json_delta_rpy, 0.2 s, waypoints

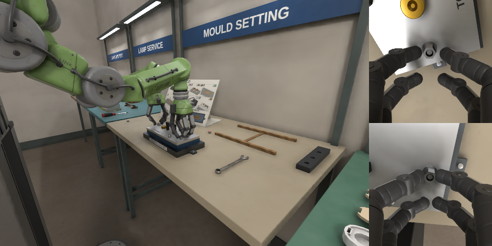R 455 -107 73, 0 0 -100, 16 -99 0, 10, tips 19 -13 146, 18 13 146, -18 9 144, -18 -9 144. L 475 138 74, 0 0 -100, -94 35 0, 20, tips 18 18 146, 18 -18 147, -18 -17 146, -18 18 146. Base. Camera 62 -655 325, 57 77 -29, 80 -60 -3

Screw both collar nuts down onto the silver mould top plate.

{"right": {"position": {"x": 0.6, "y": 8.4, "z": 0.4}, "rotation": {"roll": 0.0, "pitch": 0.1, "yaw": -26.5}, "grip": 0.00, "thumb": {"thumb_x": 0.0, "thumb_y": 14.0, "thumb_z": -6.0}, "index": {"index_x": 0.0, "index_y": -21.0, "index_z": -9.5}, "middle": {"middle_x": 0.0, "middle_y": -15.9, "middle_z": -7.2}, "ring": {"ring_x": 0.0, "ring_y": 15.9, "ring_z": -7.2}}, "left": {"position": {"x": -6.8, "y": 0.3, "z": -0.7}, "rotation": {"roll": 0.0, "pitch": 0.1, "yaw": 22.5}, "grip": 0.11, "thumb": {"thumb_x": 1.0, "thumb_y": -4.0, "thumb_z": 0.0}, "index": {"index_x": 0.0, "index_y": 5.0, "index_z": 0.0}, "middle": {"middle_x": 0.0, "middle_y": 4.0, "middle_z": 0.0}, "ring": {"ring_x": 0.0, "ring_y": -4.0, "ring_z": 0.0}}, "base": {"forward": 0.1, "left": -0.2, "turn_left": 0.0}}
